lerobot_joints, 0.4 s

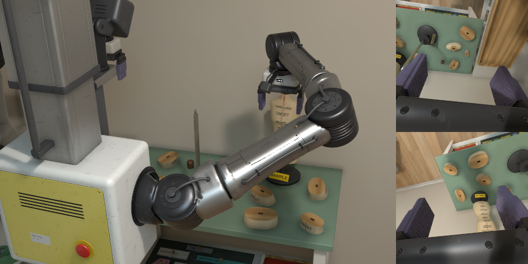R joints 129 53 -113 93 113 -98 37, 515 -348 491, 0 0 -100, 0 100 0, 94. L joints 132 36 -106 96 124 -97 57, 477 176 552, 0 0 -100, 0 100 0, 94. Torso joints 442. Base. Camera -827 -625 1126, 82 32 -46, 35 -94 -4
{"right_j1.pos": 128.7, "right_j2.pos": 53.0, "right_j3.pos": -112.7, "right_j4.pos": 92.9, "right_j5.pos": 112.7, "right_j6.pos": -98.1, "right_j7.pos": 36.9, "right_grip.pos": 100, "left_j1.pos": 132.2, "left_j2.pos": 36.4, "left_j3.pos": -105.8, "left_j4.pos": 96.3, "left_j5.pos": 124.2, "left_j6.pos": -96.9, "left_j7.pos": 57.3, "left_grip.pos": 100, "t1.pos": 442.3, "forward.pos": 0.0, "left.pos": 0.0, "turn_left.pos": 0.0}

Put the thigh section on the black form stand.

{"right_j1.pos": 128.7, "right_j2.pos": 53.0, "right_j3.pos": -112.7, "right_j4.pos": 93.0, "right_j5.pos": 112.8, "right_j6.pos": -98.1, "right_j7.pos": 37.0, "right_grip.pos": 100, "left_j1.pos": 132.2, "left_j2.pos": 36.5, "left_j3.pos": -105.8, "left_j4.pos": 96.4, "left_j5.pos": 124.2, "left_j6.pos": -97.0, "left_j7.pos": 57.3, "left_grip.pos": 100, "t1.pos": 442.3, "forward.pos": 120.3, "left.pos": 7.0, "turn_left.pos": -3.0}
